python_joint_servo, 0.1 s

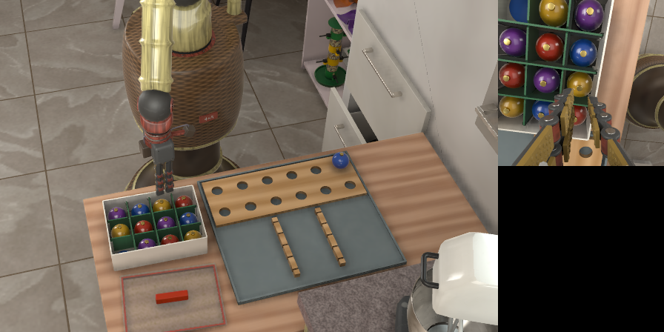R joints 29 21 23 104 0 31 61, 487 -256 123, 0 0 -100, -100 1 0, 19. Torso joints 202. Base. Camera 1717 -641 1557, -61 32 -73, 43 90 3
arm.servo_j([0.511, 0.374, 0.398, 1.818, 0.000, 0.548, 1.069])
arm.gripper.move(0.019)
torso.move(0.202)
base.move(0.000, 0.000, 0.000)

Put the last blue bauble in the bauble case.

arm.servo_j([0.407, 0.337, 0.417, 1.862, 0.000, 0.521, 1.024])
